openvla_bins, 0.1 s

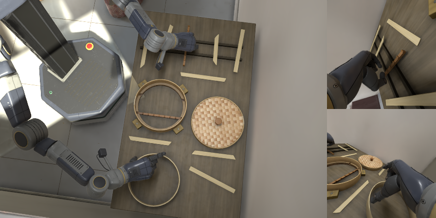R -54 178 1320, 31 -21 93, 92 -18 -35, 72, tips 15 -12 123, 16 105 124, 6 44 74, -10 40 67, -22 39 60. L 99 -282 1515, 10 -28 95, -98 -17 6, 5, tips 17 -32 107, 18 -62 108, 7 -43 74, -10 -40 66, -22 -39 60. Base. Camera 1463, -1 -22 -98

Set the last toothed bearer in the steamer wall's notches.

128 128 128 128 128 128 191 128 128 128 128 128 128 128 128 128 128 128 128 128 128 128 129 126 129 128 127 126 15 128 128 128 128 128 128 128 128 128 128 128 128 128 128 128 128 128 128
